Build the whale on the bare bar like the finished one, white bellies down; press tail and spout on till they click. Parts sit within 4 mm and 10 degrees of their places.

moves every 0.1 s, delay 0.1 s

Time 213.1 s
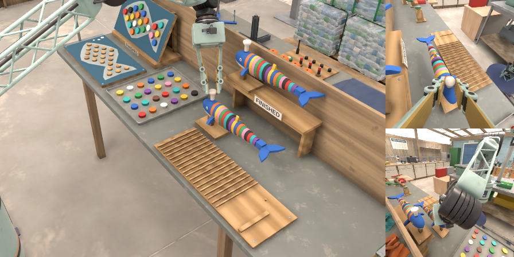C540 R518713569508577437400503491029e436603542

R499496500500500500536
R497490498
R493479495
R486468490
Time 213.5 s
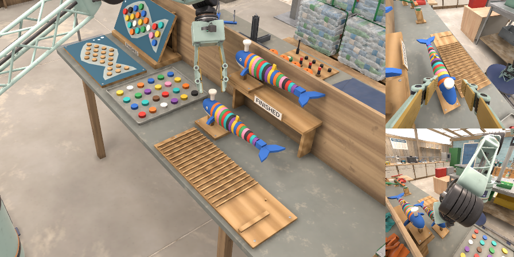C540 R517710568508577437400503491070e436601542

R481464486
R477463482
R477464482
R481470485
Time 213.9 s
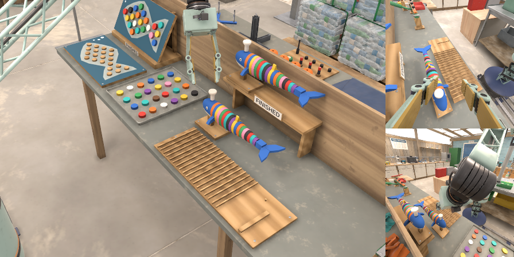C540 R509695562509577437401504490070e430584537

R485478489
R492489494
R497496498
hold
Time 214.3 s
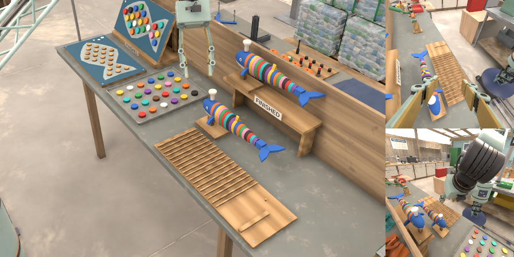C540 R504688558509578438401504490070e424572532

hold
R500500500500500500500
hold
hold
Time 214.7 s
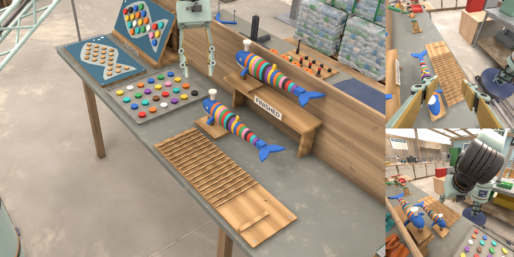C540 R504688558508578437401503490070e425572532

hold
hold
hold
hold
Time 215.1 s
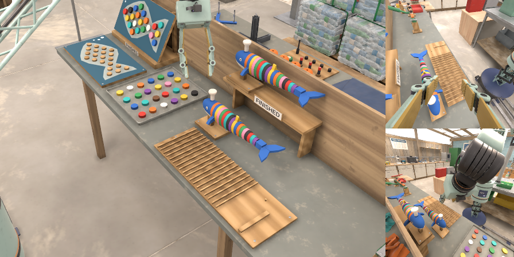C540 R504688558508578437401503490070e425572532

hold
hold
hold
